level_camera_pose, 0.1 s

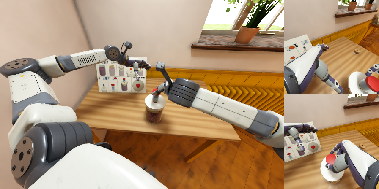R 76 328 371, -51 76 40, 61 -1 79, 24, tips 15 19 124, 15 72 125, 6 45 63, -10 43 56, -22 41 51. L 17 319 511, 56 77 -30, -47 0 -88, 96, tips 15 31 112, 21 -125 112, 4 -125 113, -12 -126 110, -29 -121 89. Base. Head 36 44. Camera 579, 0 70 72, 100 0 0
R519582343449576540561499579024t500500500i500500500m500500500r500500500l500500500 L504580378556577470453500412096t500500500i500500500m500500500r500500500l500500500 B500500500 E500500

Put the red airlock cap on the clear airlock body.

R519583343449576540561499579009t501511498i501488498m500499500 E499500
